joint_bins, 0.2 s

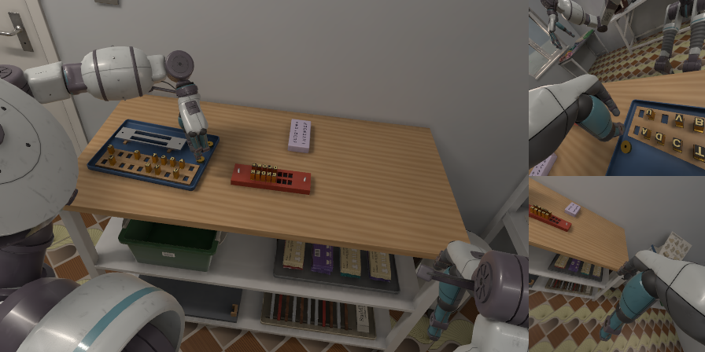R joints 15 65 63 123 81 -100 10, 469 -596 237, 0 0 -100, 100 0 0, 119, tips 21 -13 152, 30 130 154, 6 130 155. L joints 124 41 -88 86 127 -82 -81, 733 111 91, -1 -4 -100, 55 83 -4, 7, tips 21 -38 153, 24 -77 155, 8 -55 93. Torso joints 305. Base. Camera 20 -418 831, 67 27 -69, 43 -90 6

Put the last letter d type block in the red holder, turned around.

128 128 128 128 128 128 128 255 128 128 128 128 128 128 128 128 128 129 125 127 122 127 97 84 17 128 128 128 128 128 128 128 128 128 127 128 128 128
